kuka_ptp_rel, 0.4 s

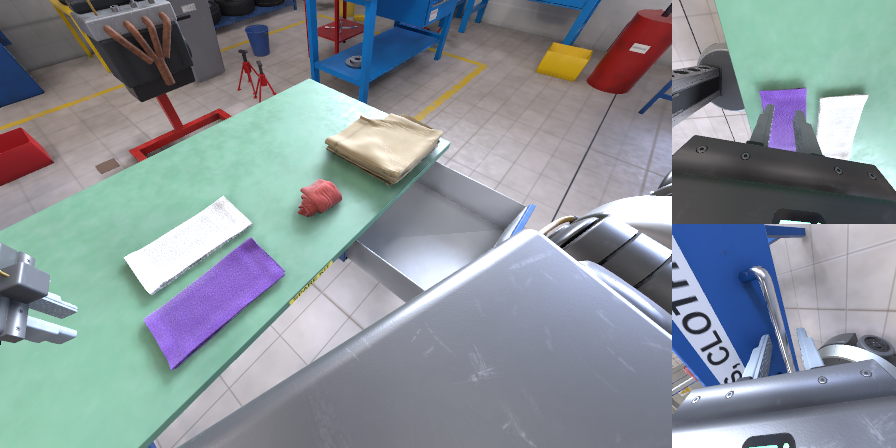R joints -3 81 -116 83 73 8 -13, 135 -604 672, 67 22 -71, -67 -21 -71, 36. L joints 132 35 -120 137 -63 20 -83, 386 240 1001, 0 0 -100, 100 0 0, 28. Torso joints 679. Base. Head -30 54. Camera 113 -37 1365, 51 -29 -81, -50 -87 0

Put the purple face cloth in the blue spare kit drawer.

R: PTP_REL {A1 -0.50, A2 12.32, A3 0.28, A4 13.90, A5 -6.34, A6 2.43, A7 -5.62}
L: PTP_REL {A1 -0.11, A2 0.09, A3 -0.11, A4 -0.21, A5 -0.04, A6 -0.02, A7 -0.31}
